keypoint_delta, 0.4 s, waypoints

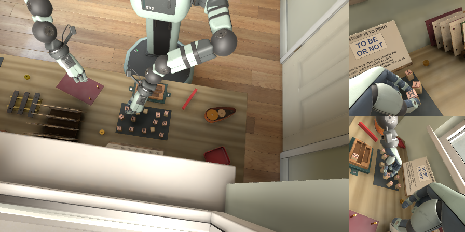R -288 849 406, -1 100 -4, 66 -3 -75, 12, tips 13 22 104, 13 57 105, 5 36 62, -8 34 55. L -122 976 327, -52 85 3, 10 2 100, 4, tips 13 -28 104, 13 -53 105, 5 -37 58, -9 -34 52. Base. Camera 1026, 8 95 29, 100 -8 0

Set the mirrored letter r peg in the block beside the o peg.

R501500501502500496496500503t500500500i500499500m500500500r500500500 L530470550500500496500500504t501490497i501510497m500500497r500499497 B500500500
